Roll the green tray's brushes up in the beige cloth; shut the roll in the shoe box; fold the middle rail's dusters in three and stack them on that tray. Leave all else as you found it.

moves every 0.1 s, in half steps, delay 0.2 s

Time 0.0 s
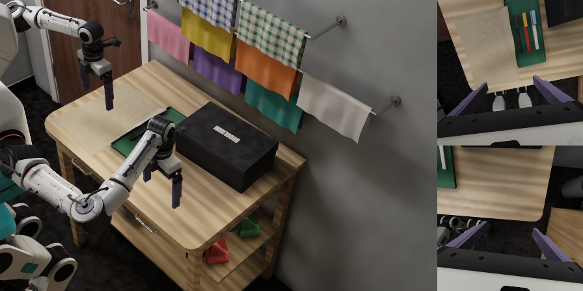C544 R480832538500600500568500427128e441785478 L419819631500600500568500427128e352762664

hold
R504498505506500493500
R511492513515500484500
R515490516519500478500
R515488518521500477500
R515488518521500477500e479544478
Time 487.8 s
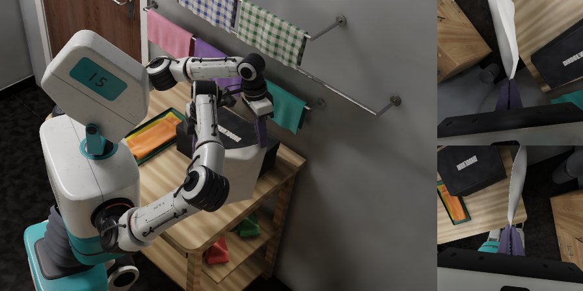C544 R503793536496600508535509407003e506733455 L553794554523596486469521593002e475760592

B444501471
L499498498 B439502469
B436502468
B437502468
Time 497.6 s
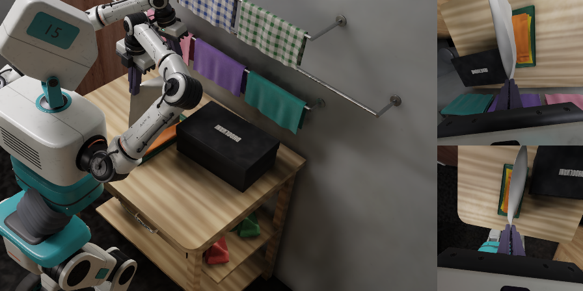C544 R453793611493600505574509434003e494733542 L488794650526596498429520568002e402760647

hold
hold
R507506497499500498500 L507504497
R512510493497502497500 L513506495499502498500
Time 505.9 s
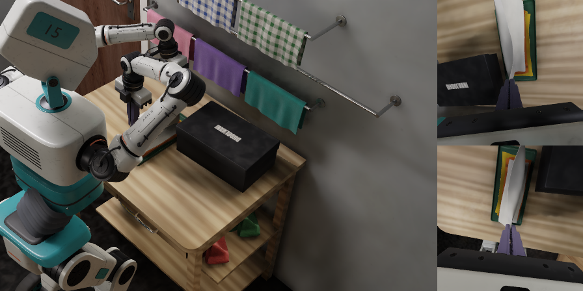C544 R451831613496600503574505433003e496739554 L487829653518598491427519566002e401779657

hold
R504512494 L506506493
R509522490 L512514487500502500500
R512526487 L515520484
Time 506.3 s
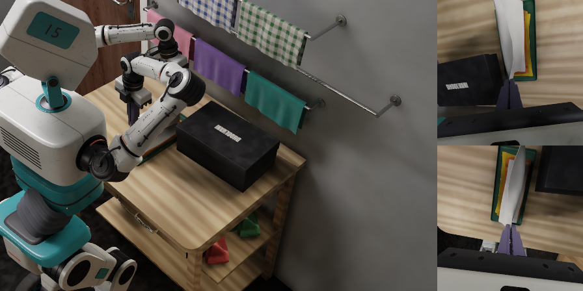C544 R451832612496600503574505433003e496740554 L487830652518598491427519566002e401779657

R511524489 L514520486
R510524488 L512520487500500500500
R509524490 L512520487
R509524490 L511520489
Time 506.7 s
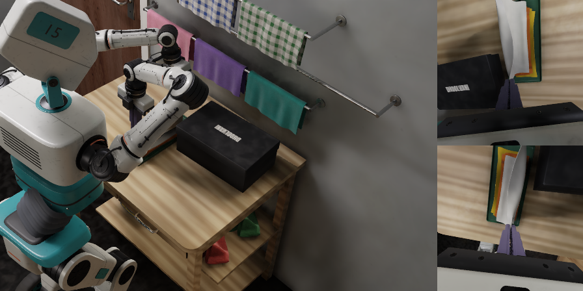C544 R453837610496600503574505433003e499742553 L490834649518598491428519567002e404781655

R509524490 L511522489
R509524490499500498500e500500500 L511522489
R510522492 L509522490
R505512496 L504514494
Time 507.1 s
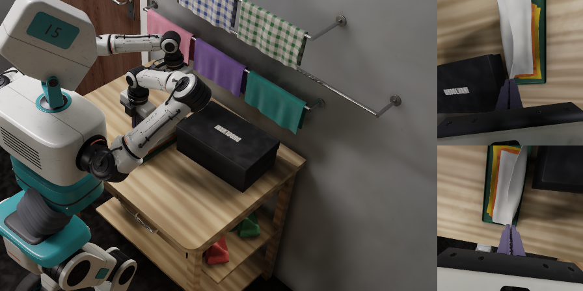C544 R455842608497600503574504433003e500743552 L492839647518598491428519567002e406783653

hold
hold
hold
hold
Re508510503
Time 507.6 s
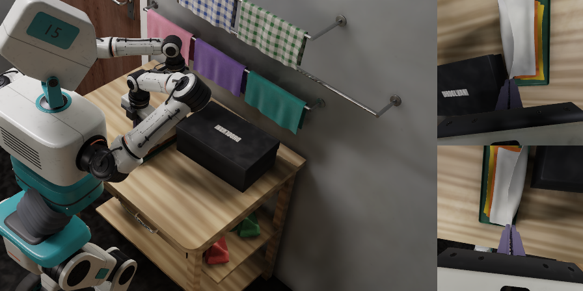C544 R456844607497600503574504433003e500743553 L493841646518598491428519567002e406785653

Re523530504
Re534546504
Re536554504
Re532554505
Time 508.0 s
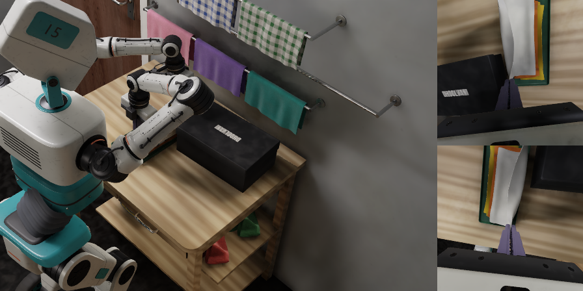C544 R456844607497600503574504433003e504749553 L493841646518598491428519567002e406784653

Re528554507
R495504504495500493500e507534529 L496502506497500497500
R487508511488500485500 L486508514491500493500
R479510519483500483500 L478512521485500489500
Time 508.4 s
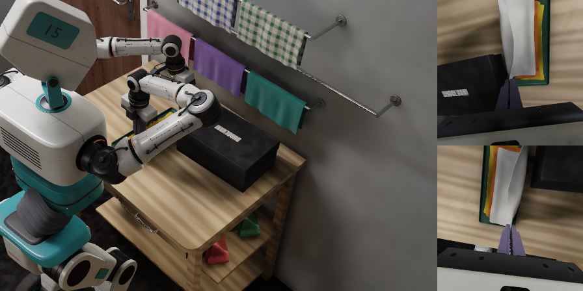C544 R456844607499600502574502433003e509759556 L493841646518598490428520567002e406785654

R479514519482502481500 L476514522482500486500
R481518518482500481500 L479518519482502486500e442528545
R481520518482500481500 L479520519483502483500
R480522516484500480500 L479524519481500484500
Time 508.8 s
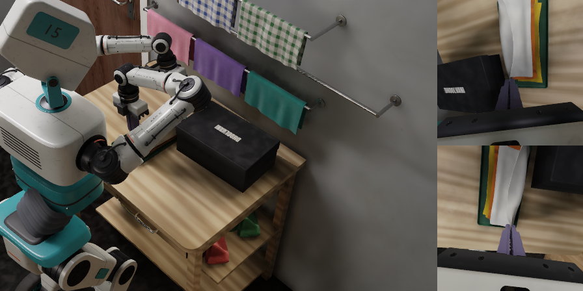C544 R451847611513598488573483434003e498757573 L488844651528594479431535563002e395791664

R482522515484500480500 L479526519481500484500
R486522514485500482500 L483526517480502482500
R487522511485500484500 L486526514480500480500
R491522510485500484500 L487526511478500482500
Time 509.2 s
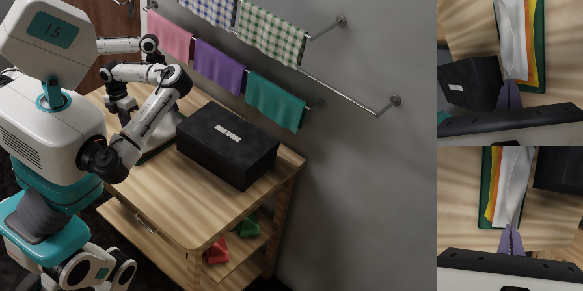C544 R448852615527593476569464437003e484760587 L484849654540585466437552558002e383800670

R493522509488500485500 L489524511481500484500
R492520507489500489500 L490522508484500485500
R493516505493500492500 L492520507489500487500
R497512503496498495500 L495512504493500492500
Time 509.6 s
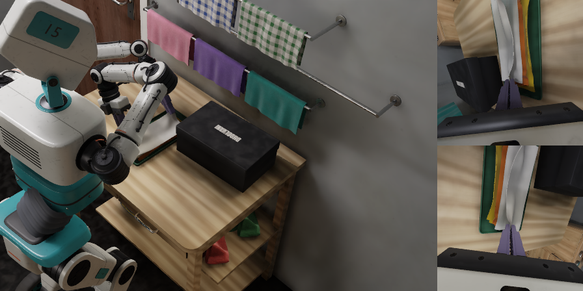C544 R446856616536587467564451441003e473766595 L481855657550574455445567549002e374810672

L500504500
hold
hold
hold
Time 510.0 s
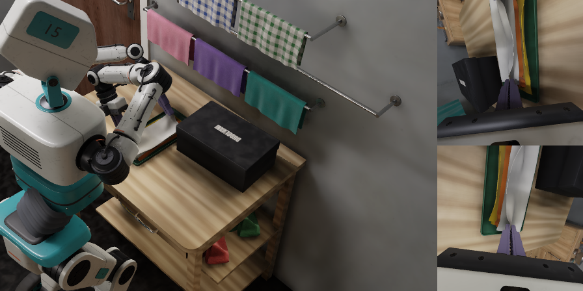C544 R445858617538585465564448443003e471768597 L481856657553571453447571547002e372813672

R500500500500500500510 L500500500500500500511
hold
hold
hold
hold
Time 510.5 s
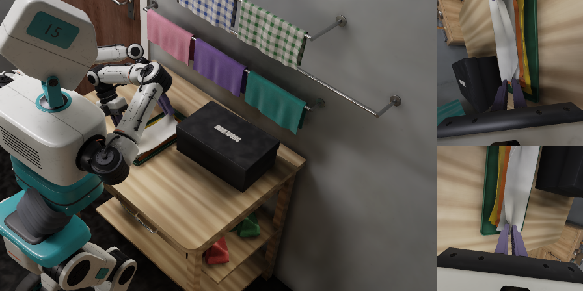C544 R445858617538586465564448443013e471768597 L481856657552571453447571547013e372813672

hold
Re511516500
Re520536503
R500500500500502500509 L499500503500500500509
R498502501 L499502503
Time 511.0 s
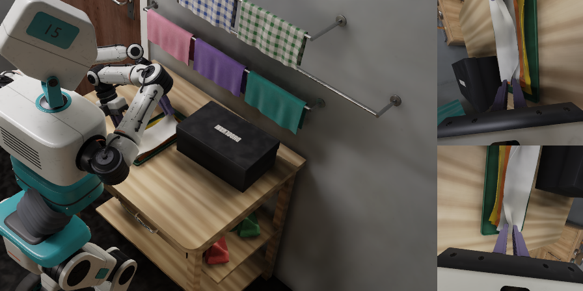C544 R445858617538586465564448443013e473771597 L481856657552571453447571547013e372813672

R497502503 L496504501
R497502503 L496504501
R497498503e490492502 L497498503
R493490505e490492502 L494490507
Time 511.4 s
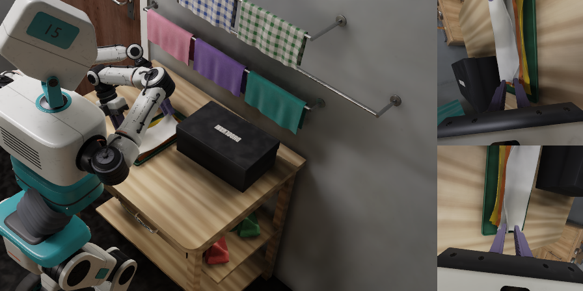C544 R445858617538586465563448442022e473772597 L480857658553571453447571547022e372814672

R492480507e492490501 L489482511
R490472508 L486478514
R487466511 L482472515
R484460515 L479466519
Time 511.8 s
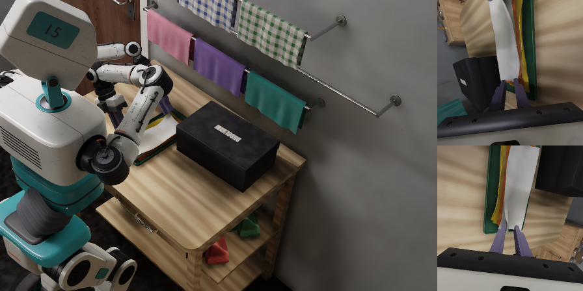C544 R443854619538586465563448442022e471770597 L478853660553571453447571547022e370812673

R481450518 L475456524e481474512
R477442519 L469450527e477470513
R482452515 L474460523
R490478508 L487480511
